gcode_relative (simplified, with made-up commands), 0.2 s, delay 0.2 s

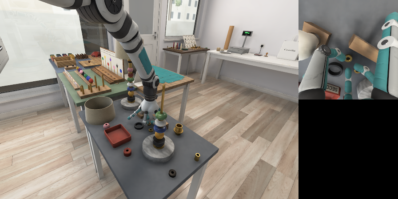R 641 239 23, 0 -1 -100, -37 -93 1, 30, tips 0 -23 133, 113 -37 129, 13 19 132, -13 19 132, -112 -36 130. Base. Camera 241 -292 528, 53 71 -48, 81 -58 4

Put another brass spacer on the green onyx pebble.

G91 G1 X0.1 Y-0.3 Z-8.8 A0.0 B0.0 C0.0 S30.9
